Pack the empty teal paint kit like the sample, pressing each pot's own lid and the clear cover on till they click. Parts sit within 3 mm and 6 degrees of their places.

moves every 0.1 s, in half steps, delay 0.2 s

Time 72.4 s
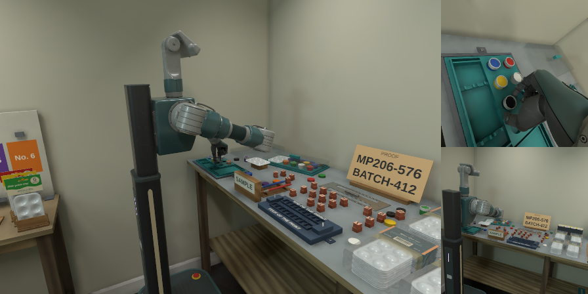C515 R492613617499600501541500591023t515520624i516573625m506543573r490541564l478540557e542567535

R585476527500554500500r500499501
R593490529500558500500l501499501
R595498528500560500500e492496516
R593500527500560500500e495474524
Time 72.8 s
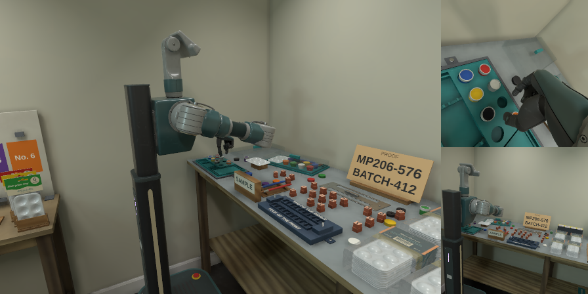C515 R505606621499600501566500576023t515520624i516573625m506543574r490541565l478540559e542565538

R590498530501558498500e492468530
R585500527499552497500e488476530
R566504520498538499500e487492523
R547508514500524500500e491498514
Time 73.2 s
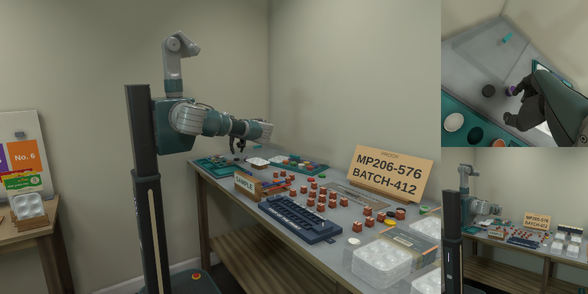C515 R525606628499600501591501542023t515520624i516573625m506543574r490540566l479539560e540560543

R523506507501512498500
R506502501501504498500
hold
hold
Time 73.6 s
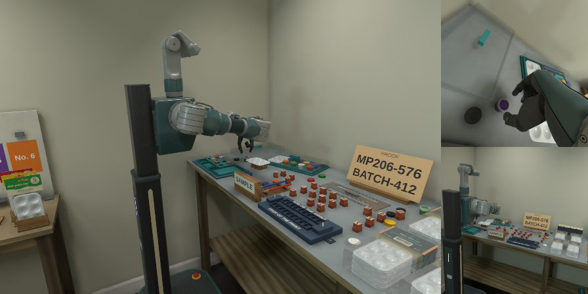C515 R533608630499600500596501528023t515520624i516573625m506543574r490540566l479539560e539560545

R497522501
R498544504501498498500
R498550504
R497538501
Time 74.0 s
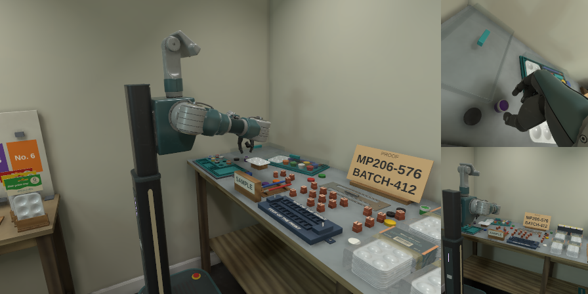C515 R533610631499600500596501528023t515520624i516573625m506543574r490540566l479539560e538562545

R498520499
hold
hold
hold
